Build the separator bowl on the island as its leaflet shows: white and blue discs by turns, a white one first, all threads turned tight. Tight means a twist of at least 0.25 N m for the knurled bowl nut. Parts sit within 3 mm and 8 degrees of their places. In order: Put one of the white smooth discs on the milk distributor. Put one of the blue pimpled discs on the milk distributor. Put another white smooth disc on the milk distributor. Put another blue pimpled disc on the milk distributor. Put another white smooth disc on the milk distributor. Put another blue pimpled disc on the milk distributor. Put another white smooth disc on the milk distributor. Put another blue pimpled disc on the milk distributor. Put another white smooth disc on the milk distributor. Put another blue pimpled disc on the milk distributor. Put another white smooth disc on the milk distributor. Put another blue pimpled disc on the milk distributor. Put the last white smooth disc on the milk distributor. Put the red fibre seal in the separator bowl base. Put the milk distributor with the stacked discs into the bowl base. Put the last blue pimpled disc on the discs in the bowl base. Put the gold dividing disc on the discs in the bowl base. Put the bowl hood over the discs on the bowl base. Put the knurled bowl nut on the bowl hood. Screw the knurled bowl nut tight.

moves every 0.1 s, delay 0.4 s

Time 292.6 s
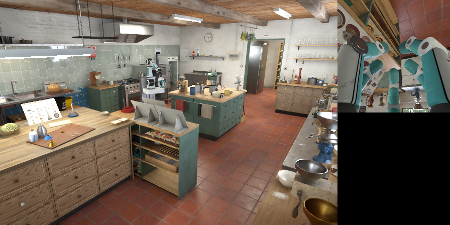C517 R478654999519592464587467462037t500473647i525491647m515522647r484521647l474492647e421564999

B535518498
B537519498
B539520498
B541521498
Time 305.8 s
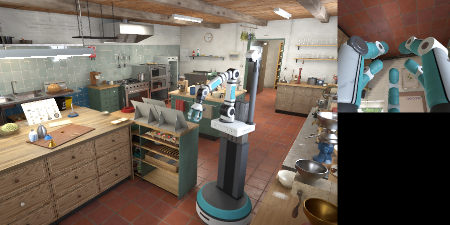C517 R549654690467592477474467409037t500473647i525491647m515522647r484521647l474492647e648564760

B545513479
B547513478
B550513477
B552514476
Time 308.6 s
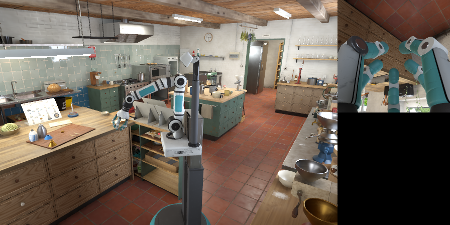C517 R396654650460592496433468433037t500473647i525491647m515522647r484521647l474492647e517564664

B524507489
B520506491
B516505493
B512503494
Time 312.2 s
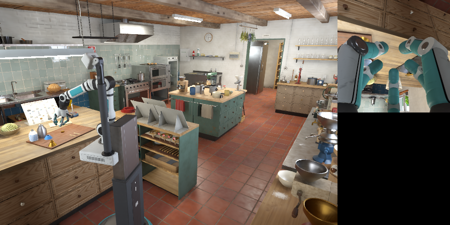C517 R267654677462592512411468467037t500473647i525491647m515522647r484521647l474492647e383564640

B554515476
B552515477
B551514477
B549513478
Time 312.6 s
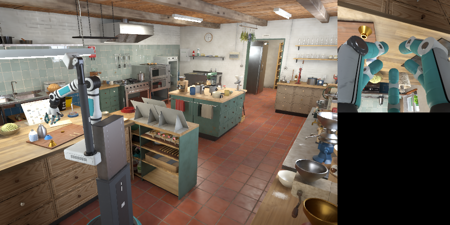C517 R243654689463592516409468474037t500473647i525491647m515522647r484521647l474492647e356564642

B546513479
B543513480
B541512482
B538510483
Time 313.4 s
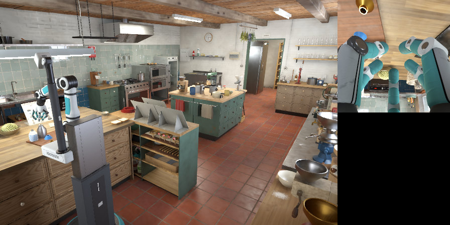C517 R207654712465592520406468487037t500473647i525491647m515522647r484521647l474492647e312564650

B521506491
B517505492
B513504493
B510503496
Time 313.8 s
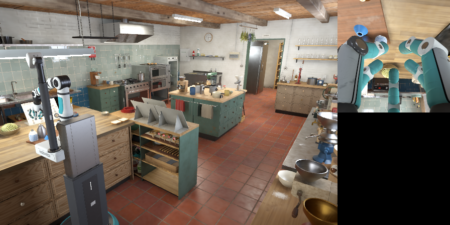C517 R195654721466592522406468491037t500473647i525491647m515522647r484521647l474492647e298564654

B506502498
hold
hold
hold
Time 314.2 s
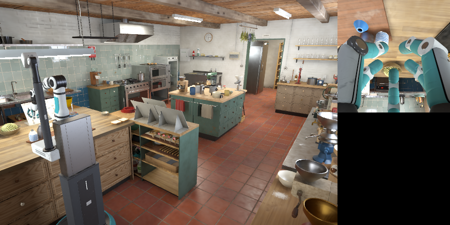C517 R189654726467592523406468493037t500473647i525491647m515522647r484521647l474492647e290564657

R501497501
R500490501e500491500
R501482500e500482500
R501476500e501478500
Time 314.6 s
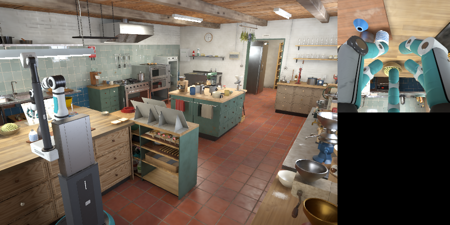C517 R188654727467592523406468494037t500473647i525491647m515522647r484521647l474492647e288564657

R502474501e501479499
R501477501e500480500
R501480501e500480500
R501485501e498480501
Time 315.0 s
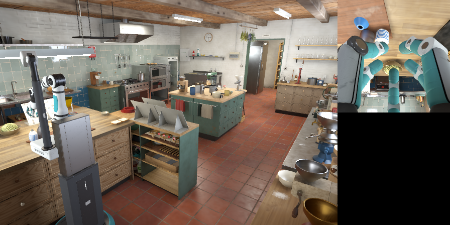C517 R188649727467592523406468494037t500473647i525491647m515521647r484521647l474492647e289561657

Re498487501
hold
R501500500
hold
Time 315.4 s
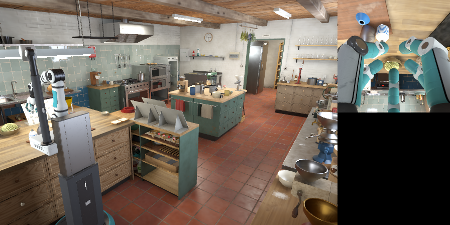C517 R188639727467592523406468494037t500473647i525491647m515521647r484521647l474492647e289551657

hold
R494507508499500499500
R486516517498501497500
R479524525497502496500
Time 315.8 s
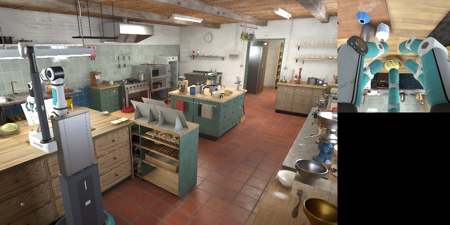C517 R188638727467592523406468494037t500473647i525491647m515521647r484521647l474492647e288548657

R475528529496502496500
R474529531496501495500
R474529531497501495500
R475529530497502496500
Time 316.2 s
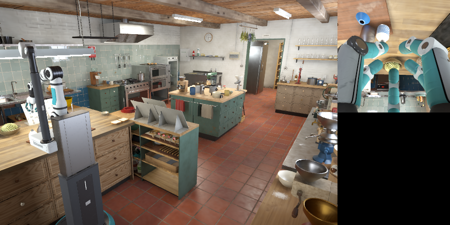C517 R185641730469593522405470495037t500473647i525491647m515521647r484521647l474492647e282548662

R475529530496502496500
R475529530496501495500
R475529530497501495500
R475529530497502496500
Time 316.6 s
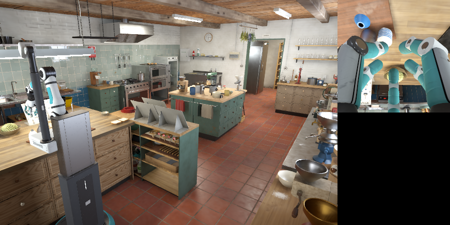C517 R173654743477596516403477499037t500473647i525491647m515521647r484521647l474492647e262551677

R475529529497502496500
R475529529497502496500
R475529530497502496500
R476528529497501496500
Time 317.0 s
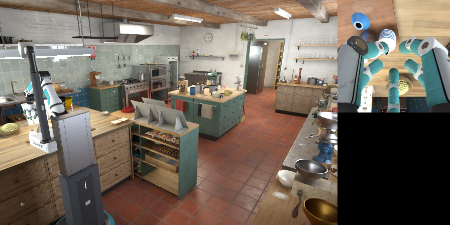C517 R162668757485598511401485502037t500473647i525491647m515521647r484521647l474492647e243562693

R477526527497501496500
R480526523497501497500
R484528519498501498500
R488528515499501498500
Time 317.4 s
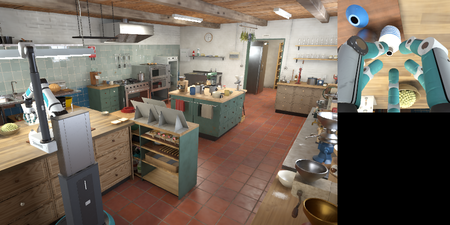C517 R150681770493600505400493506037t500473647i525491647m515521647r484521647l474492647e228580706

R494528508
R499524501
R501512499
hold
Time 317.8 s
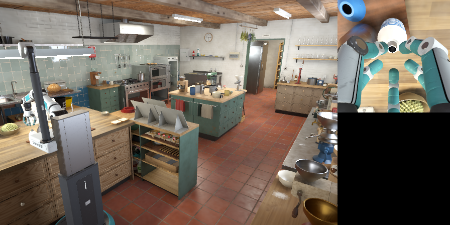C517 R141694780499600500400499508037t500473647i525491647m515521647r484521647l474492647e217604716

hold
hold
hold
R502504500
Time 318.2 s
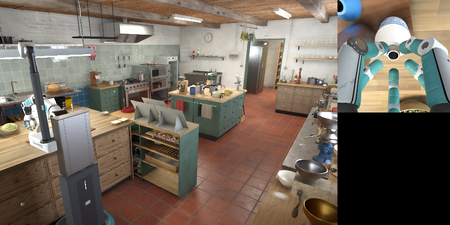C517 R139704782500600500400500508037t500473647i525491647m515521647r484521647l474492647e214615719

R502510500
R502512500
R502510499
R502506499
hold
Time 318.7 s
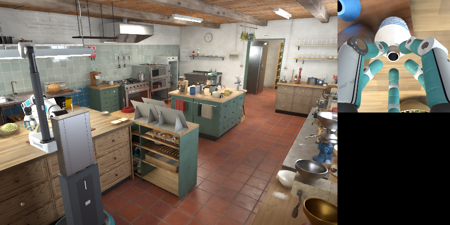C517 R139706782500600500400500508037t500473647i525491647m515521647r484521647l474492647e214615719

hold
hold
hold
Rt500502500i498501500m499498500r501499500l502500500
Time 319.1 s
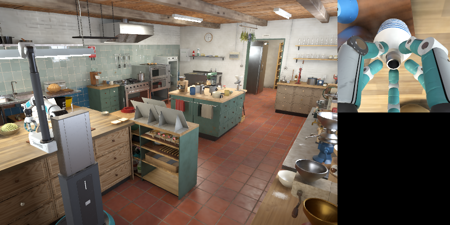C517 R139710782500600500400500508037t500473647i525491647m515521647r484521647l474492647e214618719

Rt500505500i495502500m497496500r503496500l505501500
Rt500505500i495502500m497495500
Rt500505500i495502500m497495500r503496500l505502500
Rt500505500i494502500m497495500r503496500l505502500
Rt500505500i494502500m496495500r503496500l505502500
Rt500505500i494502500m496495500r503496500l506502500
Rt500502499i497501498m498498498r501498499l503501498
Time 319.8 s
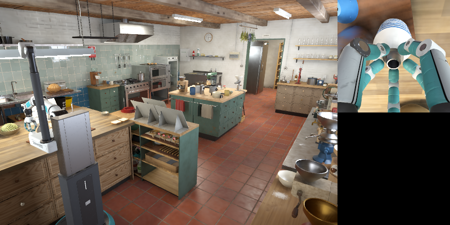C517 R139710782500600500400500508030t500477647i522493647m513518647r486519647l478493647e214618719

Rt500507495i489503493m493491493r506492494l511503493
Rt500513492i481506488m488484488r511485489l519506488
Rt500516491i478507486m486481485r514481486l522507486
Rr513482487
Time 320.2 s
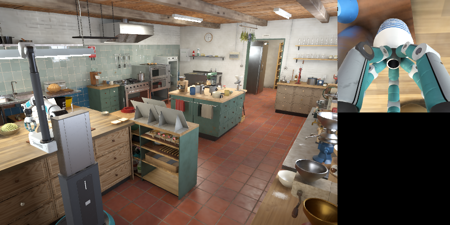C517 R139709782500600500400500508021t500482648i518495648m511514648r489516647l481494648e214618719

Ri479506487r512483487
Rl520508487
Rm487481485
hold
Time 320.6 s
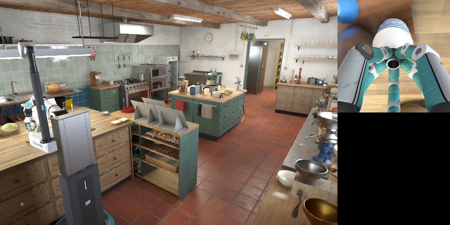C517 R139710782500600500400500508018t500483646i516495646m510514647r490514646l483494646e214618719

R502497499
R502492499
R501485500
R502473499
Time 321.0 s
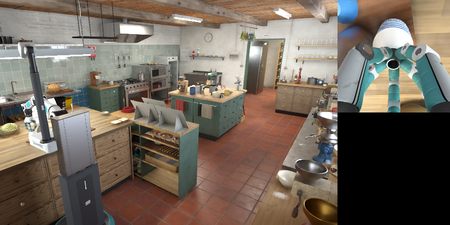C517 R139710782500600500400500508018t500483646i516496646m509513646r490514646l483494646e214618719

R505463496500501500500
R512463488500507500500
R520470479500513500500
R526472473500517500500
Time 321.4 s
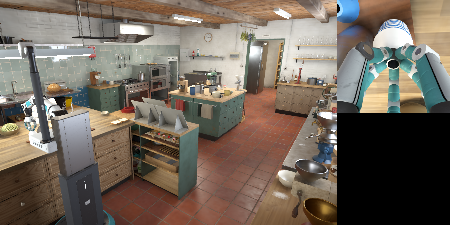C517 R139707782500600500400500508018t500483646i516496646m510513646r490514646l483494646e214616719

R530472469499519500500t500516491i479504487m488482487r511482488l520509487
R532473466499520500500
R533473466499521500500
R533473466499521499500
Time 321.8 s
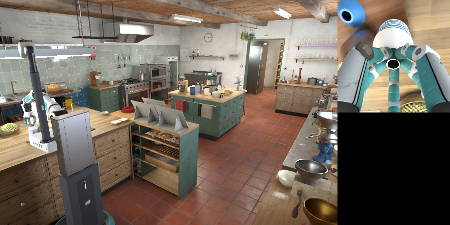C517 R144693777500600500402500518018t500483646i516496646m510513646r490514646l483494646e219599715

R532473466500521499500
R532473466500521499500
R532473466499521500500
R533473466499521500500
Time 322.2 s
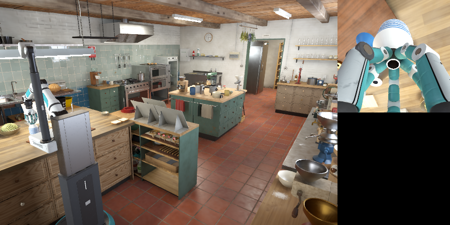C517 R157682763499600500412499547018t500483646i515495646m510513646r490514646l483495646e230576704

R533473466499521499500
R532473466499521499500
R532473466499520500500
R529475469499518500500
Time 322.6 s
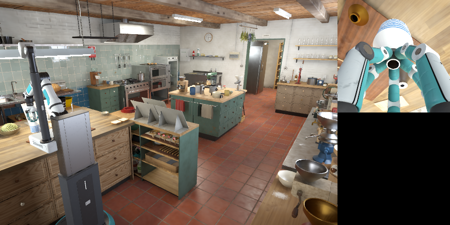C517 R171670747499600501432499573018t500483646i515495646m510513646r490514646l483495646e243561692

R525479475499516499500
R516486484499511499500
R507493494
hold
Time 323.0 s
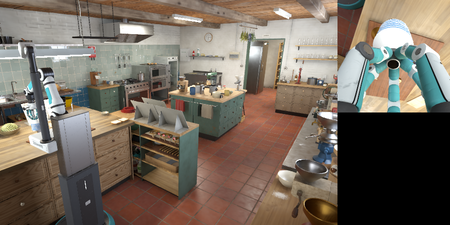C517 R185659732499600500458499591018t500483646i515495646m510513646r490514646l483495646e260551678

Rr510481487l520508487
hold
hold
hold
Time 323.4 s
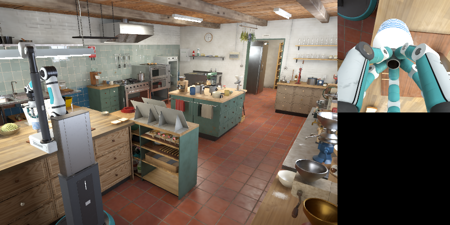C517 R192653724500600500474500596018t500483646i515495646m510513646r490514646l483495646e269549671

B498499501
B493498503
B487496505
B481493508
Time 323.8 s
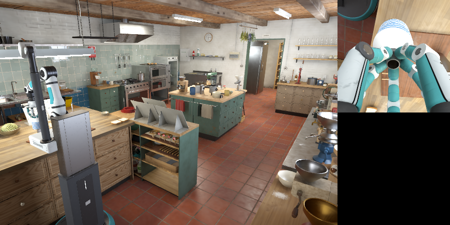C517 R192654724500600500473500596018t500483646i515495646m510513646r490514646l483495646e268549671

B476491510
B471490512
B467489514
B462487516
